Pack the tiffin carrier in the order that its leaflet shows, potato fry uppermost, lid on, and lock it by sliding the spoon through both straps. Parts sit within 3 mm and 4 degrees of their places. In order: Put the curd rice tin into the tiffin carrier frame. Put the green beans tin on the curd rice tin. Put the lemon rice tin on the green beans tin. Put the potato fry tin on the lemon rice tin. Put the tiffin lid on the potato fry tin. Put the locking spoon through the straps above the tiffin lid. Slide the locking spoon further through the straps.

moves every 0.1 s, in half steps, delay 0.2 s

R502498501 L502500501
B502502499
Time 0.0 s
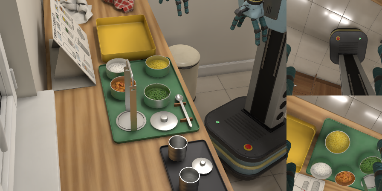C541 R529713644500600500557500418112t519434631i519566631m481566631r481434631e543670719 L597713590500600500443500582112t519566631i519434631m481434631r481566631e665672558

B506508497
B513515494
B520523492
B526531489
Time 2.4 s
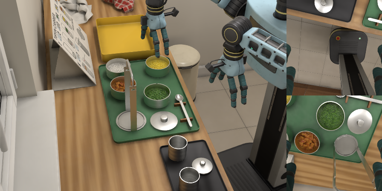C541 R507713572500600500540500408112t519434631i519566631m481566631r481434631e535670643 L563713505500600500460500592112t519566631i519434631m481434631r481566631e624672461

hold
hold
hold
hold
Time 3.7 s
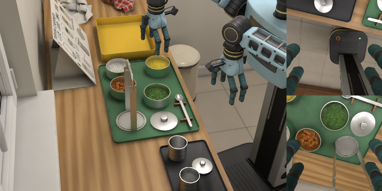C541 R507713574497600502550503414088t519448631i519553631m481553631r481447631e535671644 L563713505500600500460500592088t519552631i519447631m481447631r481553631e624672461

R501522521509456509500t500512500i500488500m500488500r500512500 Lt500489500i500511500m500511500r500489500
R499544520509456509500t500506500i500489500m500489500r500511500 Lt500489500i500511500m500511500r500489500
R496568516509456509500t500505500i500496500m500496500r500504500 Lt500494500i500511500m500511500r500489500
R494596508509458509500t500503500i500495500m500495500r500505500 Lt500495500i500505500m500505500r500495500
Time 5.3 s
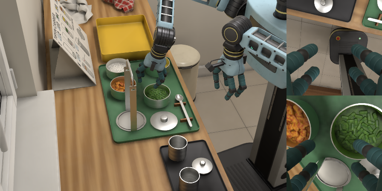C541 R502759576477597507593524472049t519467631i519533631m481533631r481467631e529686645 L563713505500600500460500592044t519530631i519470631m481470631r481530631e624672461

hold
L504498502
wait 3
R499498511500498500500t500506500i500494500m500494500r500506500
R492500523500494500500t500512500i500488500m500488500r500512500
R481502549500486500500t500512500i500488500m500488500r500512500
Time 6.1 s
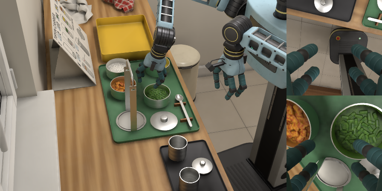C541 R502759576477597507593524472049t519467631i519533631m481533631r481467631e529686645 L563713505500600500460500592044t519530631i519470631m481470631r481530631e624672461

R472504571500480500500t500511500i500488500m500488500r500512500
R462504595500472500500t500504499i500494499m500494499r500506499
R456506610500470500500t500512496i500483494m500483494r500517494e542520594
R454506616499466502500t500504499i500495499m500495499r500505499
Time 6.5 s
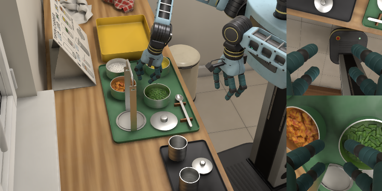C541 R499759584477597505595524480022t519481631i519520631m481520631r481480631e531688652 L563713505500600500460500592044t519530631i519470631m481470631r481530631e624672461

R453506617501466503500t500511496i500484494m500484494r500516494
R453506617502466501500t500500501i500498500m500498500r500502500
R453506617502468501500t500496502i500506503m500506503r500494503
R457506608502470501500t500493503
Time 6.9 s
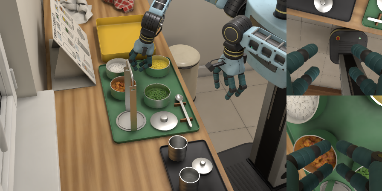C541 R489761606476597499597524502000t519491628i519506627m481507627r481493627e541694672 L563713505500600500460500592044t519530631i519470631m481470631r481530631e624672461

R461504597502472501500
R471502573502478501500
R481500549502486501500
R492500525502492501500
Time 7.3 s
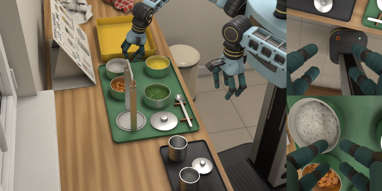C541 R482762622477597495596524517014t519484631i519515631m481515631r481485631e547698679 L563713505500600500460500592044t519530631i519470631m481470631r481530631e624672461

hold
hold
hold
hold
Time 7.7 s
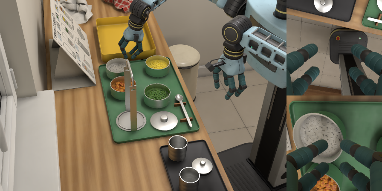C541 R480762627477597495595524522015t519484631i519516631m481516631r481484631e550699681 L563713505500600500460500592044t519530631i519470631m481470631r481530631e624672461

hold
hold
hold
R504498497
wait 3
R502508501
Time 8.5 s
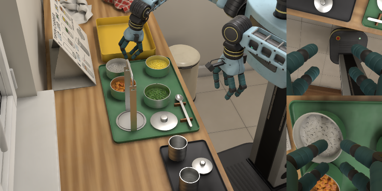C541 R481762626477597495595524522015t519484631i519516631m481516631r481484631e550699681 L563713505500600500460500592044t519530631i519470631m481470631r481530631e624672461

R503520499
R503540499
R504552497
R504556500
R504550500
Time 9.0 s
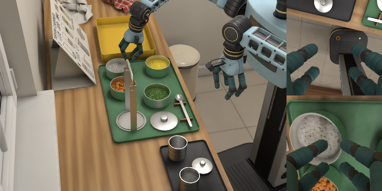C541 R481766626477597495595524522015t519484631i519516631m481516631r481484631e549700680 L563713505500600500460500592044t519530631i519470631m481470631r481530631e624672461

R504540500
R503530499
R503518499
hold
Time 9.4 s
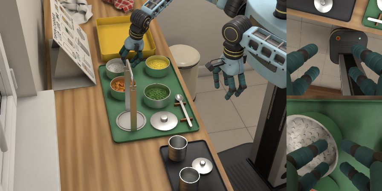C541 R481775626477597495595524522015t519484631i519516631m481516631r481484631e548701679 L563713505500600500460500592044t519530631i519470631m481470631r481530631e624672461

R502502501
Rt500505500i500495500m500495500r500505500
hold
Rt500505500i500495500m500495500r500505500
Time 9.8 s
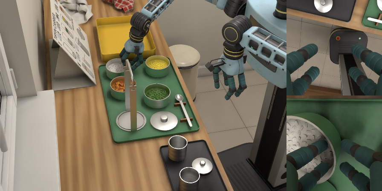C541 R481777626477597495595524522015t519484631i519516631m481516631r481484631e548701679 L563713505500600500460500592044t519530631i519470631m481470631r481530631e624672461

R503498499t500505500i500495500m500495500r500505500
Rt500505500i500495500m500495500r500505500
Rt500505500i500495500m500495500r500505500
Rt500501499i500498499m500499499r500502499
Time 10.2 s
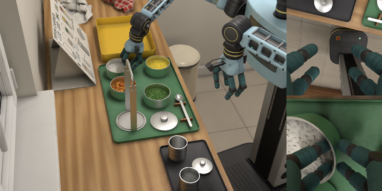C541 R481777626477597495595524522003t519491631i519510631m481510631r481490631e548701679 L563713505500600500460500592044t519530631i519470631m481470631r481530631e624672461

Rt500509495i500485492m500486493r500515492
Rt500518489i500473482m500473483r500528482
Rt500524486i500466475m500466476r500535475
R503496499t500522486i500467476
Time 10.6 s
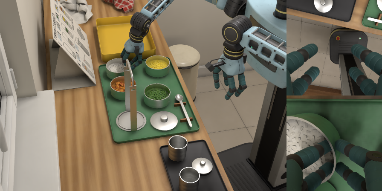C541 R481777626477597495595524522000t518493630i519507630m481506630r481493631e548701679 L563713505500600500460500592044t519530631i519470631m481470631r481530631e624672461

R503488499i500468477m500468477r500533476
R503478499
R503458499
R503442499
R503428499
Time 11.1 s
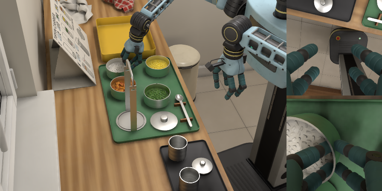C541 R481775626477597495595524522000t518494630i519507630m481506630r481493630e548701680 L563713505500600500460500592044t519530631i519470631m481470631r481530631e624672461

R503428499
R503440499
R503458499
R503476499
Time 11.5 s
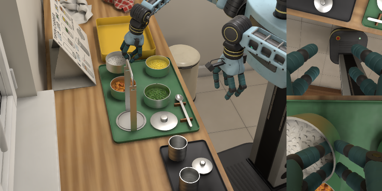C541 R481764626477597495595524522000t518494630i519507630m481506630r481493630e550700681 L563713505500600500460500592044t519530631i519470631m481470631r481530631e624672461

hold
hold
R503496499499500502500
hold
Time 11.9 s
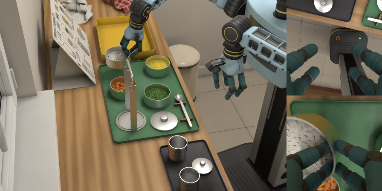C541 R481761626477597495595524522000t518494630i519507630m481506630r481493630e550700681 L563713505500600500460500592044t519530631i519470631m481470631r481530631e624672461

hold
R510496489
R520496474
R540496449
R557498426499498502500
R572498404
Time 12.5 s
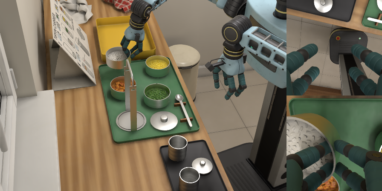C541 R482761625477597494595524522000t518494630i519507630m481506630r481493630e550700681 L563713505500600500460500592044t519530631i519470631m481470631r481530631e624672461

R580498393e467480467
R585496389497498501500e462474460
R586496387497498501500e455472447
R587498385497496501500e449470433
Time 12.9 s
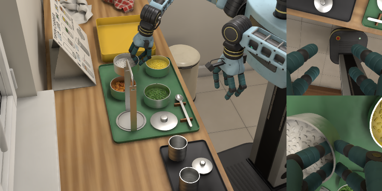C541 R493761610476597494594525522000t518494630i519507630m481506630r481493630e546698678 L563713505500600500460500592044t519530631i519470631m481470631r481530631e624672461

R581502382
R574504379497496501500
R565508374
R555512368
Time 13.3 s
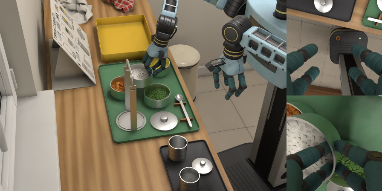C541 R506761591476597493594525523000t518494630i519507630m481506630r481493630e538693667 L563713505500600500460500592044t519530631i519470631m481470631r481530631e624672461

R544518367497496501500e455490366
R524520375t501521488m499468477
R503522389
R475524417496498503500
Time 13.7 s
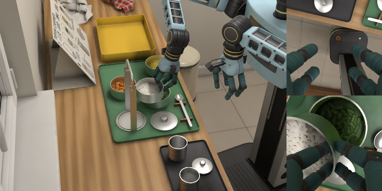C541 R516763569476597493594525525000t518494630i519506630m481506630r481493630e528690647 L563713505500600500460500592044t519530631i519470631m481470631r481530631e624672461

R451528447497498505500
R432534471
R421528484496500507500
R422524489496500507500t501522487i499469478m499469477r499534475
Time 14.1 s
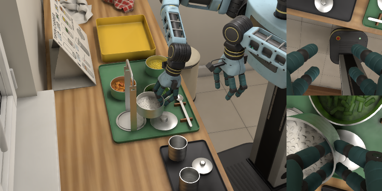C541 R514768553475597493593526526000t518493630i519506630m481506630r481493630e525692631 L564713505500600500460500592044t519530631i519470631m481470631r481530631e624672461

R428522492496500507500
R445520494
R466518496497500505500
R484512501
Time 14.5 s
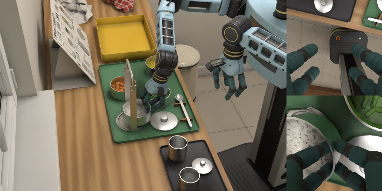C541 R500773550473596491592529526000t518493630i519506630m481506630r481493630e525697627 L563713505500600500460500592044t519530631i519470631m481470631r481530631e624672461

R496508503
R504502505
R507500504
R505498503501500498500
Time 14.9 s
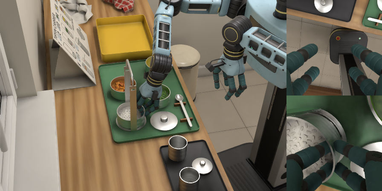C541 R496776550471595491592530525000t518493630i519506630m481506630r481493630e525698626 L563713505500600500460500592044t519530631i519470631m481470631r481530631e624672461

R502496501500500496500
R500496500501500494500
R498498499502500492500t501517491i499476485m499475484r499527482
Rt500506497i500491496m500491496r500510495
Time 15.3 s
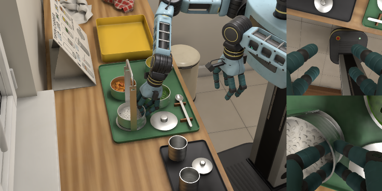C541 R497776550473596491592529525000t518493630i519506630m481506630r481493630e525699626 L563713505500600500460500592044t519530631i519470631m481470631r481530631e624672461

Rt500499500i500501500m500501500r500499500
Rt500497500i500503500m500503500r500497500
Rt500495500i500505500m500505500r500495500
Rt500493500i500508500m500508500r500493500
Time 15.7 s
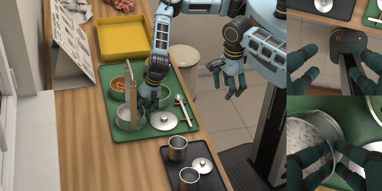C541 R497776550476597492593525525000t518492630i519508630m481507630r481491631e525699626 L564713505500600500460500592044t519530631i519470631m481470631r481530631e624672461

Rt500493501i500507501
Rt500496501i500504501
Rm500502501r500499500
hold
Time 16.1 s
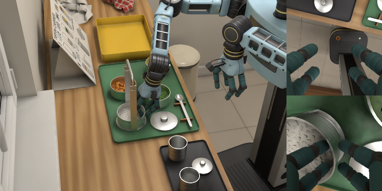C541 R497776550476597492593525526013t518485631i519514630m481514630r481485631e525699626 L563713505500600500460500592044t519530631i519470631m481470631r481530631e624672461

hold
hold
hold
R500500504
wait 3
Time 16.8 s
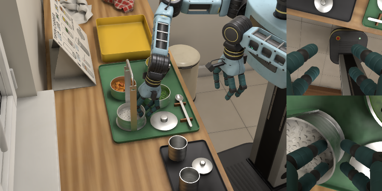C541 R496776550476597492593526525016t518483631i519516631m481516631r481484631e525699626 L563713505500600500460500592044t519530631i519470631m481470631r481530631e624672461

hold
R502486501
R503470504e502480501
R511444513
R523430525
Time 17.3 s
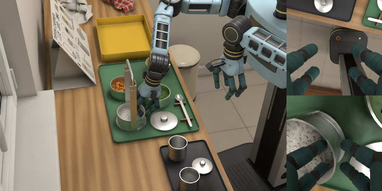C541 R496775550476597492593525526016t518483631i519516631m481516631r481484631e525699626 L563713505500600500460500592044t519530631i519470631m481470631r481530631e624672461

R547438553501502498500
R569460579503504499500
R586478599503506499500
R591486603503506499500
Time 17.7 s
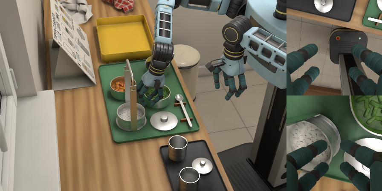C541 R501765555476597492593526525016t518483631i519516631m481516631r481484631e525693631 L564713505500600500460500592044t519530631i519470631m481470631r481530631e624672461

R588490600504506497500
R582492590e527494582
R563492569
R545494548502502496500
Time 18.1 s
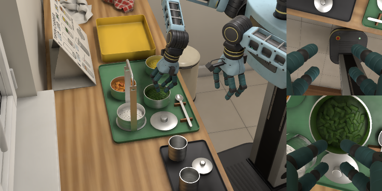C541 R516763572475597493594526522016t518483631i519516631m481516631r481484631e529691648 L564713505500600500460500592044t519530631i519470631m481470631r481530631e624672461

R525498526
R511500513
hold
hold
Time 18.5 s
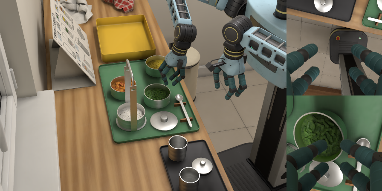C541 R523762580476597494595525521016t518483631i519516631m481516631r481484631e533690658 L563713505500600500460500592044t519530631i519470631m481470631r481530631e624672461

hold
R502508501
R503522499
R503540499
R504554500
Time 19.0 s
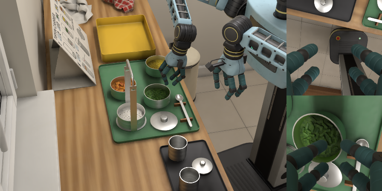C541 R523763580477597494595524521016t518483631i519516631m481516631r481484631e532691657 L563713505500600500460500592044t519530631i519470631m481470631r481530631e624672461

R502556501
R504552502
R502542501
R502532501
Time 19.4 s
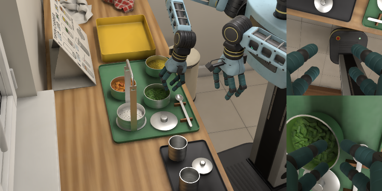C541 R523770580477597495595524522016t518483631i519516631m481516631r481484631e531694656 L563713505500600500460500592044t519530631i519470631m481470631r481530631e624672461

R502520501
hold
hold
Rt500506500i500495500m500494500r500505500
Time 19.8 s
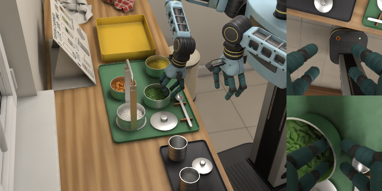C541 R523777580477597494595524522016t518483631i519516631m481516631r481484631e530697655 L563713505500600500460500592044t519530631i519470631m481470631r481530631e624672461

hold
Rt500506500i500495500m500494500r500505500
Rt500506500i500495500m500494500r500505500
Rt500506500i500495500m500494500r500505500
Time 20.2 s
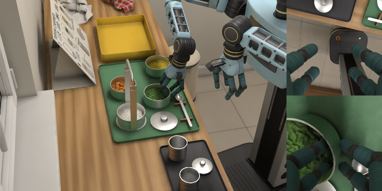C541 R523777580477597494595524521009t518488631i519513631m481512631r481487631e530697655 L563713505500600500460500592044t519530631i519470631m481470631r481530631e624672461

Rt501501500i500495500m500499500r500505500
Rt501503499i500499500m500497499r500502500
Rt500511494i500486492m500483491r500515492
Rt500520489i500474484m500471482r500528483
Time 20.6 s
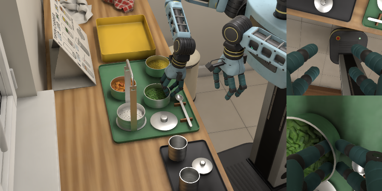C541 R523777580477597494595524522001t518491632i519508632m481509632r481490632e530697655 L563713505500600500460500592044t519530631i519470631m481470631r481530631e624672461

Rt500525484i500466475m500464473r500535474
R503496499i500467476m500465474r500534475
R503490499m500466475
R502478501i500468477e503486499
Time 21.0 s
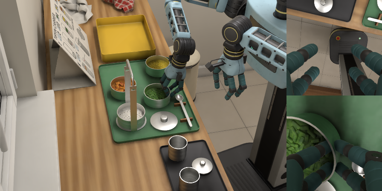C541 R523777580477597494595524521000t518494631i519506630m481507631r481492631e530697655 L563713505500600500460500592044t519530631i519470631m481470631r481530631e624672461

R502460501
R502442501
R503430499
R502428501
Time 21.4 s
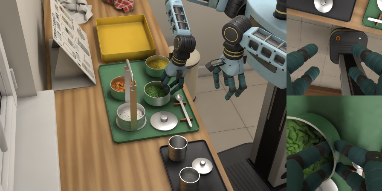C541 R523773580477597494595524521000t518494630i519506630m481506630r481493630e531695655 L563713505500600500460500592044t519530631i519470631m481470631r481530631e624672461

R502442501
R502458501
R502478501502502501500
hold
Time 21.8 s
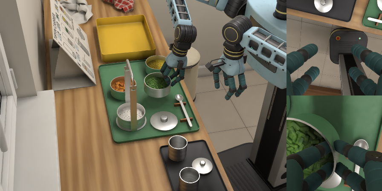C541 R523762580477597494595524521000t518494631i519506630m481506630r481493630e533691658 L563713505500600500460500592044t519530631i519470631m481470631r481530631e624672461

hold
hold
R500498487499498502500
R498498470
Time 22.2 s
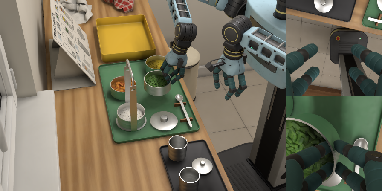C541 R523760580477597495595524521000t518494631i519506630m481506630r481493630e533690658 L563713505500600500460500592044t519530631i519470631m481470631r481530631e624672461

R493498435498496499500e476488438
R487498408498494499500e471486408
R481500389496492498500
R471500386496492500500
